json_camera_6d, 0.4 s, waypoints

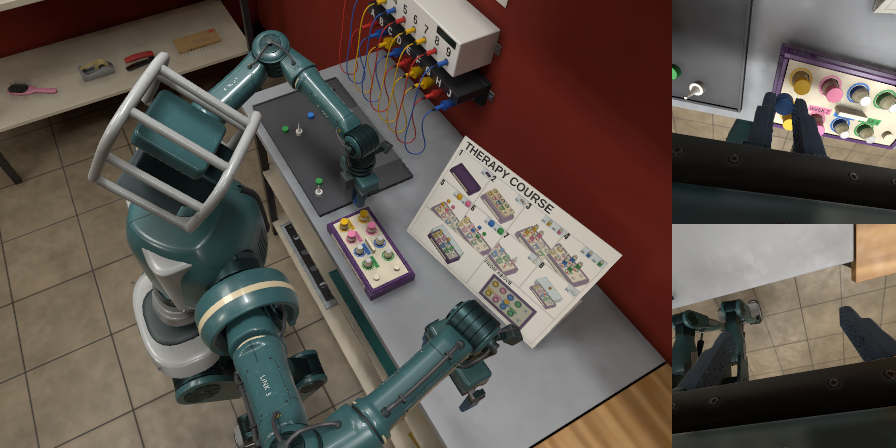R 194 263 896, 0 56 83, 45 74 -50, 110. L 55 -64 1290, -1 56 83, 47 74 -49, 19. Base. Camera 1937, 0 -56 -83
{"right": {"position": [0.194, 0.263, 0.896], "rotation": [0.894, -0.370, 0.251, 0.447, 0.739, -0.504], "gripper": 0.110}, "left": {"position": [0.055, -0.064, 1.290], "rotation": [0.884, -0.383, 0.269, 0.468, 0.735, -0.491], "gripper": 0.019}, "base": [0.000, 0.000, 0.000]}

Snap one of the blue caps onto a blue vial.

{"right": {"position": [0.194, 0.264, 0.896], "rotation": [0.894, -0.370, 0.250, 0.447, 0.740, -0.503], "gripper": 0.110}, "left": {"position": [0.103, 0.003, 1.258], "rotation": [0.884, -0.384, 0.266, 0.467, 0.732, -0.496], "gripper": 0.009}, "base": [0.000, 0.000, 0.000]}
